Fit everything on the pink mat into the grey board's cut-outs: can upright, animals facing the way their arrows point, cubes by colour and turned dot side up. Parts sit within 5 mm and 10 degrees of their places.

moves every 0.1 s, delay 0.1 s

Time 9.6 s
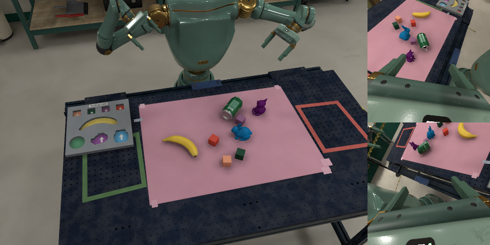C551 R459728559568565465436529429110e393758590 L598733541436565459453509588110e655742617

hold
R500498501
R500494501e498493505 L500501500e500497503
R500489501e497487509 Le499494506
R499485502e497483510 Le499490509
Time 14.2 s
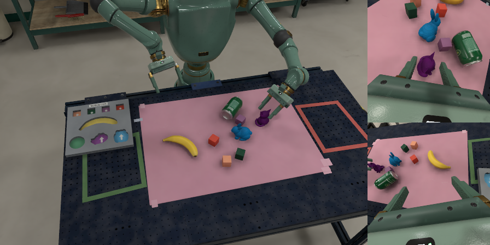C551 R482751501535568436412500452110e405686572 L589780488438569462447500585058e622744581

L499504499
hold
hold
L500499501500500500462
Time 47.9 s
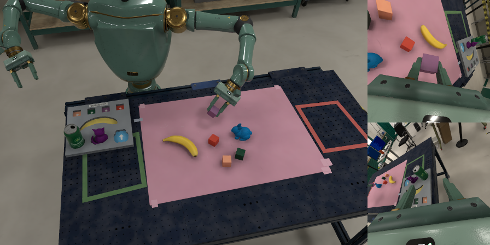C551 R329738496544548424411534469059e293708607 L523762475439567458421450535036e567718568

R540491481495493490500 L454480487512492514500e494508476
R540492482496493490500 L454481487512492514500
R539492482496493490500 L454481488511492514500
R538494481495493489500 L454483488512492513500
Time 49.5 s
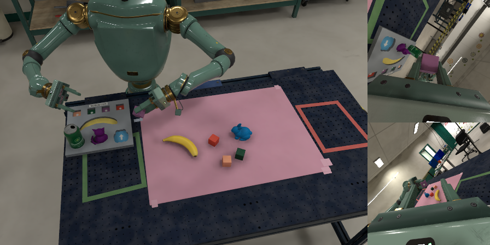C551 R391733458585490448464561429060e318753549 L445736453413533463485411456036e539732525

R528498483498498495500 L456492486512492514500
R523497487499499497500 L456493486511492514500
R516497491 L458493487511492513500
R510498494 L461494488510493511500e472497485
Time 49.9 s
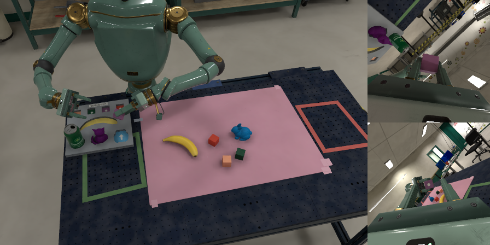C551 R402733451586483452471561426060e328755542 L426733447412523459507420441036e526734517

R504498498500500500500 L471495491508494509500
R501499500 L481497494505496506500
L492499497502498503500
L498500499501499501500
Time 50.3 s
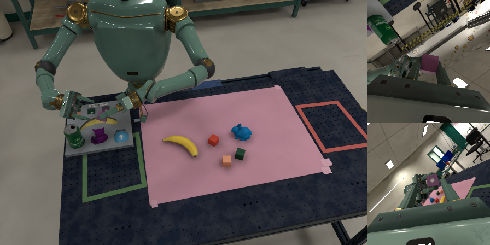C551 R404733450586483452471561426060e329755541 L415731443413518455520428434036e519733513

hold
hold
hold
hold
R500499501
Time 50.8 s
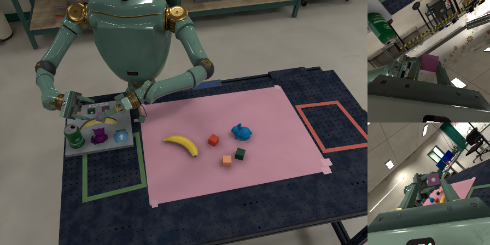C551 R404733450586483452471561426060e329755541 L415731443413518454520428433036e519733513

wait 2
R502501499
R505504497
R511505493501500500500
R515505490
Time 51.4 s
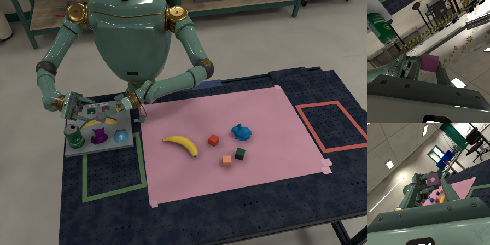C551 R406734448586483452471561426060e331755539 L415732443413518454520428433036e519733513

R517501489
R517499490500501500500
R513498493
R508499497
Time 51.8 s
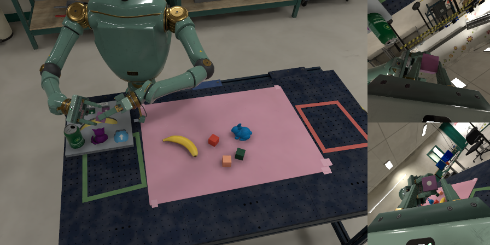C551 R413735444586483451471561427060e337755535 L415731443413518454520428433036e519733513

R503499499
hold
hold
R500499501500500500465
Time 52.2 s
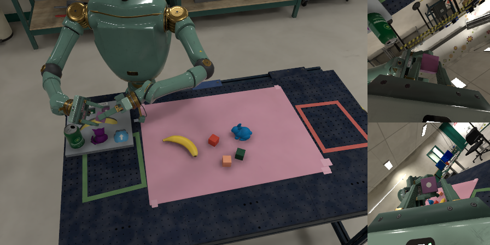C551 R414735443586483451470561427060e338754535 L415731443413518454520428433036e519733513

hold
hold
hold
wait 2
L500500500500500500523
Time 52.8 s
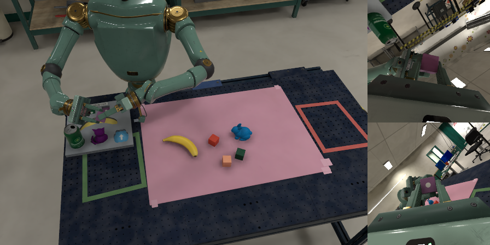C551 R414735443586484451470561427035e338754535 L415731443413517455520428433036e519733513

hold
hold
hold
R498499500 L503498502
R495498501 L508497505
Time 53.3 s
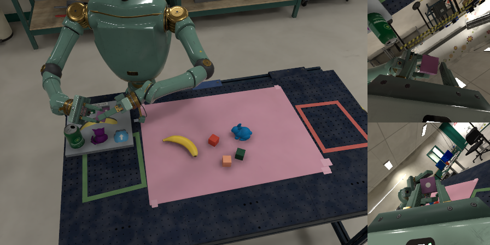C551 R414734443586483451470561427035e338754535 L415732443413517455520428433059e519733514

R490496503 L516496508
R486496505499499502500 L524495512500500499500
R486498509498497504500 L532496513501499496500
R488501514497495507500 L537499510502499493500
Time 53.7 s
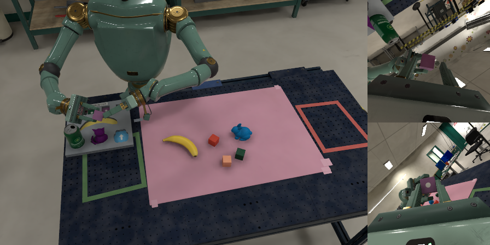C551 R409733445586485452470560426035e334753536 L423730447413518454520428433059e529731518

R492505519496494509500 L541503505503498488500
R496508522495492511500 L543507500504498484500
R499511524495491512500 L545509497504497481500
R499512524495490512500 L546511496505497480500
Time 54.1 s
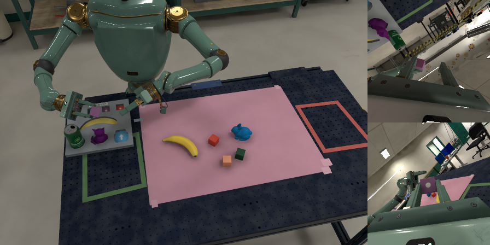C551 R406736452592494461470552420035e327750539 L440732448420536453509429431059e538724523

R499513525495490513500 L547512496505496480497
R499513524494491513500 L547513496505496480500
R499514525494491512500 L547514496505497480500
R498514524495490512500 L547514496505497480500
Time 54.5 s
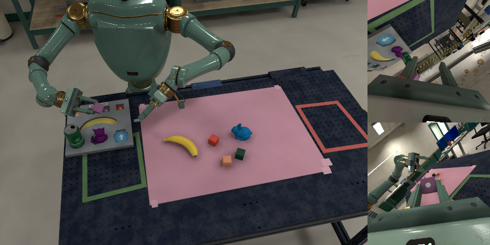C551 R406741462596509473472540413035e322746541 L460737446436559452493433426056e543716527

R498515524495490513500 L548515496505496480500
R498515524495490513500 L547516496505496480500
R498516524494491512500 L548517497505496480500e502485503
R497517524494491512500 L548517497504496480500
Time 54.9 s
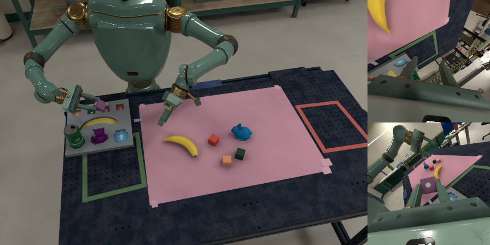C551 R405748472596524486479529407035e318742543 L479744445457578454480442421056e545711529

R497518524495491513500 L548518497504496480500
R497518524495491513500 L548519496505496480500
R497518523495491513500 L548520497505496480500
R496519523495490513500 L549520497505496479500
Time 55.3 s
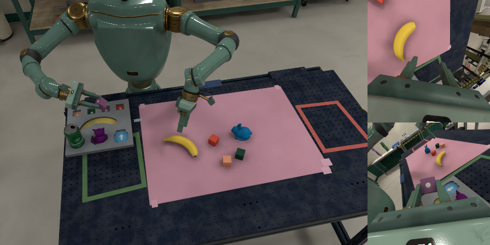C551 R404755482591541496487519403035e315739545 L500752443483589458470455416056e545708529

R496519523494490512500 L549520497505497479500
R497520523494491512500 L548521496504497480500
R496520523495491513500 L548522497504496480500
R496521523495491513500 L548523497504496480500
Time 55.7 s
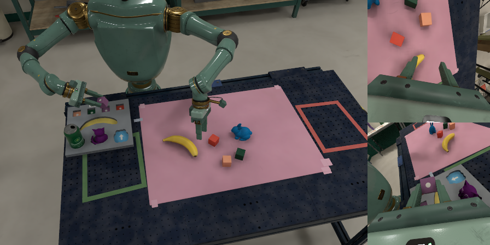C551 R402763492583556504498510401035e312736546 L520761442511593464463470412056e543708527

R496521523495491512500 L548523497505496479500
R495521522495491512500 L548524497505496479500e488503490
R495521521495491512500 L546523497504497480500
R496520520495492511500 L545523497504497481500
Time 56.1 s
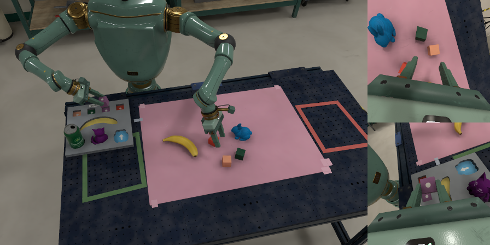C551 R400772501571570509510503401035e311734547 L540771441539588472463487408056e539710524

R497515516496494509500 L538520498503497484500
R498510511498496506500 L527514499502498488500
R498506506499497503500 L515508499501499493500
hold
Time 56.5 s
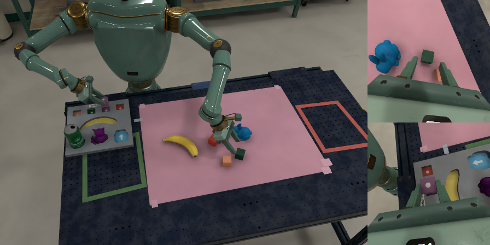C551 R399778507561578511518500402035e311733547 L554778440556580478464499407056e535714520

R500500501
hold
hold
R500501500 L501503500
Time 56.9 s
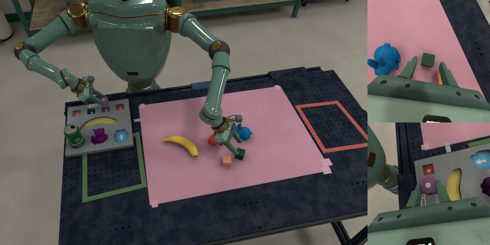C551 R399779507561578512519500402035e311733547 L555779440557579478465499406056e535714520

R500505500500501501500 L503507500
R499509500 L506514499
R499512500500501500500 L507519498
R499514499500501500500 L507521497
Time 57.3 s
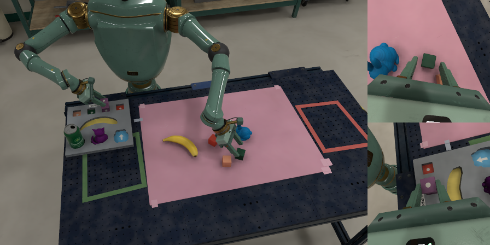C551 R399782507560579511518500402035e311734547 L557784439557579478465499406056e534718519

R499514500 L506519498
R500512500 L505513499
R500510500 L503507500500501500469
R500507500
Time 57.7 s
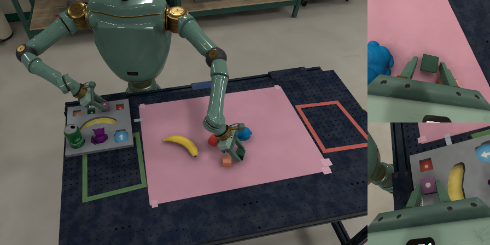C551 R399788507560579511517501401035e312737547 L559790438557579478464499407048e532722518

R500504501
R500502501 L500500501
hold
hold
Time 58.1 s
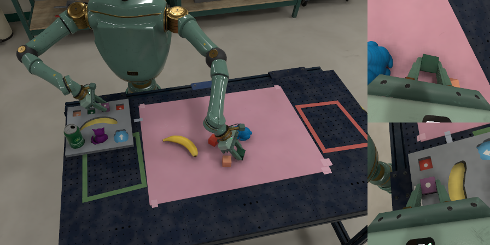C551 R399789507560579511517500401035e312737547 L559790438557579477464499407036e532722518

L500500500
hold
hold
R500500500500500500518
hold
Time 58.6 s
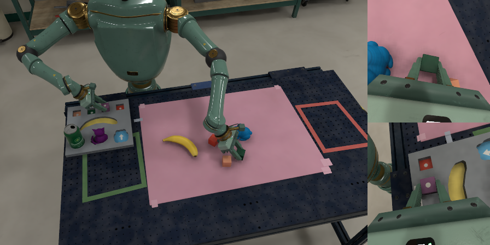C551 R399789507560579511517500401035e312737547 L559790438557579477464499407036e532722518

hold
hold
R500499501 L500499500
R499496500 L500494500
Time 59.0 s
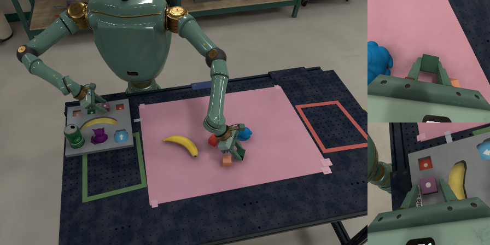C551 R399789507560579511517500401053e312737547 L559790438557579477464499407036e532722518

R497491500 L500488501
R495483500 L497479503501500502500
R494478499 L491473505502500504500
R495475498498499498500 L482473510505500508500
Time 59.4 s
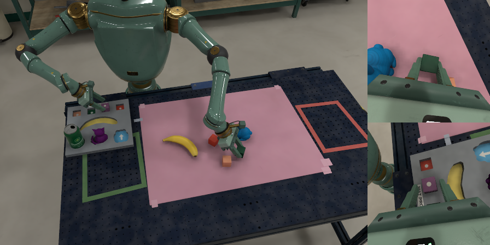C551 R397783506560579511517500401053e310734548 L557783439555581478464500407036e535717520

R499474496496498497500 L474477515507500512500
R506476495494496495500 L468480518509499515500
R513479494492494493500 L466482519510499517500
R518481493490493491500 L465484519511500518500
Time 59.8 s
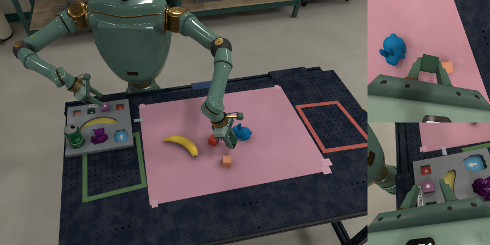C551 R399773504565575508522491403053e310732548 L545774446538592488464503407036e537710522

R520483492488493490507e504502495 L464485520511500518500
R520484492488493490500 L464485521511500518500
R520484492488493490500 L464485521511500517500
R519484492489493490500 L464485520511500517500
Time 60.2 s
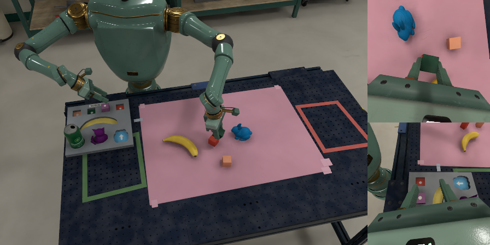C551 R407766500574567503529471409053e312734545 L530768454514599502462507408036e538707523

R519485493489493490500 L464486520511500518500
R519486493489493490500 L464487520511500518500
R520487493488493490500 L464488520511499518500
R520487493488493490500 L464488520511499517500
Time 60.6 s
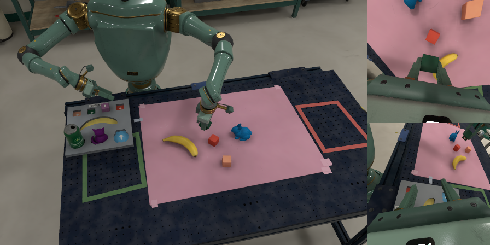C551 R416761497583556501533452419060e316737542 L516763462490598517460511409036e538706523

R519487492488493489500 L464488520510500518500
R519488493489493490500 L465489520510500518500
R520489494489493490500 L465490521511500518500
R519489494489493490500 L465491520511500518500
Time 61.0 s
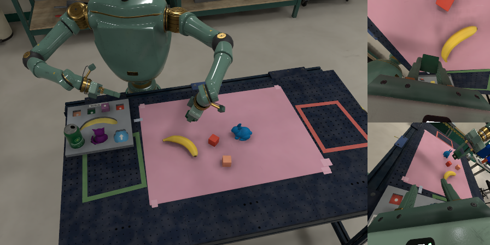C551 R424756494590544502533435432060e321742539 L501758470466589531456514411036e538708523

R519490493488493490500 L464491520511500518500
R519490493488494490500 L465491520510500517500
R519490494488493490500 L465491520510500518500e502511501
R519490494489493490500 L465492519511499518500
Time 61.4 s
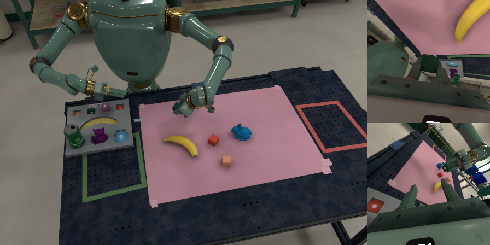C551 R432752490595532505530420448060e329747536 L486755478446573543452515414036e539712523

R519492494489493490500 L465493519511499518500
R520494495490494491500 L466495519511500518500
R522496497491495492500 L467495519510500518500
R524498499493496494500 L468495518510499517500
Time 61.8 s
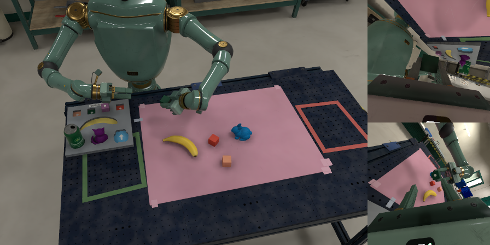C551 R441750488597521510523410463060e338751533 L472752486431550552448516416036e539719523

R523500501496498496500 L471496516509499515500
R519501502 L478497512507499512500
R513502501499500500500 L485498509505499508500
R507501501 L492499505503500504500
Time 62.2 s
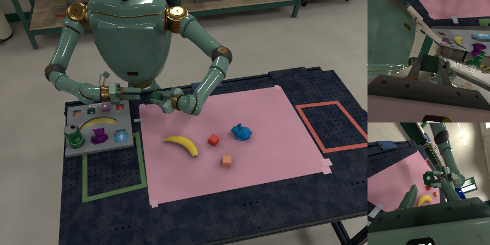C551 R449750488598518512521408467060e345753531 L463751491423532556446515417036e539725524

L497499502501500502500
R500499501
hold
hold
R503501500
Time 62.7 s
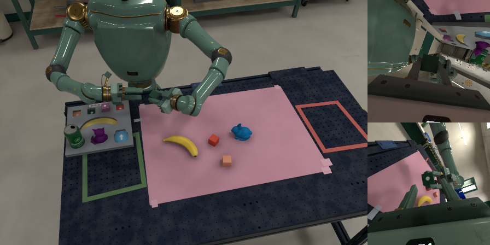C551 R450750488598518512521408467060e345753531 L462751491423531556446515417036e539726524

R507502500
R514504501499500499500
R519505502
R522505503
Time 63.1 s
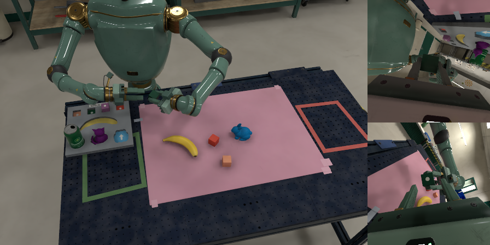C551 R454752488598518512521408468060e349754530 L462751491423531556446515417036e539726524

R520504503
R515503502
R508501502
R503500501
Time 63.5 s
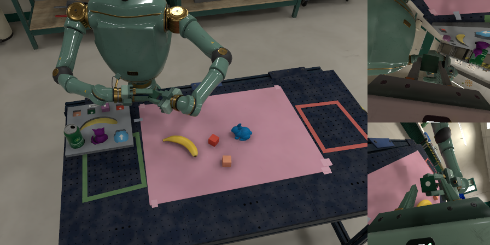C551 R461754489598518512521407468060e354754529 L462751491423531556446515417036e539726524

hold
hold
R500499501500500500465
hold
hold
